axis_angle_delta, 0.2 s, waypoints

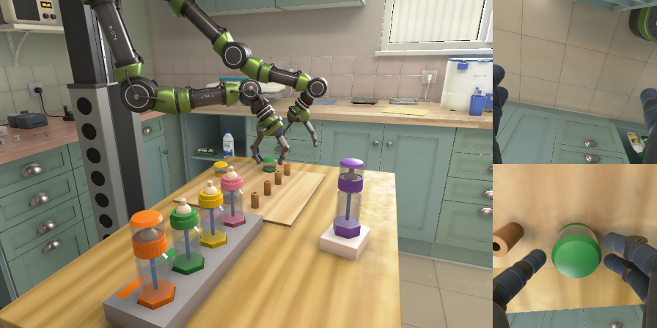R 540 -58 907, 0 0 -100, -99 12 0, 56, tips 0 -37 145, 12 36 147, -12 36 146. L 601 221 895, 0 0 -100, -100 0 0, 126, tips 0 75 145, 12 -74 147, -12 -74 147. Base. Camera 748 -1087 1262, -26 91 -33, 96 26 -2

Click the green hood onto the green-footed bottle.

right position: 0.0 0.1 -0.7; rotation: 0.22 -0.98 0.02 0.1; gripper: 4.7; thumb: 0.0 0.4 0.0; index: 0.0 -0.5 0.0; middle: 0.0 -0.4 0.0
base: 0.0 0.0 0.0
